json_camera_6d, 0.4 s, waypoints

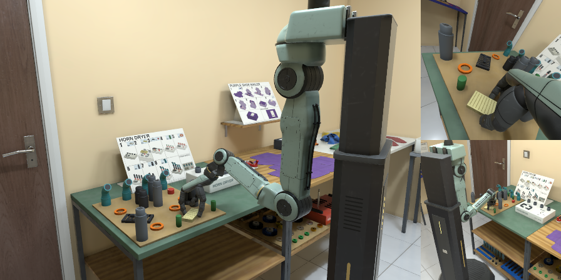R -78 296 1298, -5 100 1, -94 -5 33, 29, tips 20 21 149, 20 86 150, 8 53 89, -13 48 79. Base. Camera 584, -2 -98 -21
{"arm": {"position": [-0.078, 0.296, 1.298], "rotation": [-0.330, -0.006, -0.944, -0.943, -0.047, 0.330], "gripper": 0.029, "thumb": [0.020, 0.021, 0.149], "index": [0.020, 0.086, 0.150], "middle": [0.008, 0.053, 0.089], "ring": [-0.013, 0.048, 0.079]}, "base": [0.000, 0.000, 0.000]}

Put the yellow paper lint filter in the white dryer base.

{"arm": {"position": [-0.078, 0.291, 1.296], "rotation": [-0.343, -0.009, -0.939, -0.938, -0.054, 0.343], "gripper": 0.010, "thumb": [0.020, 0.036, 0.147], "index": [0.021, 0.072, 0.147], "middle": [0.008, 0.053, 0.086], "ring": [-0.013, 0.049, 0.076]}, "base": [0.000, 0.000, 0.000]}
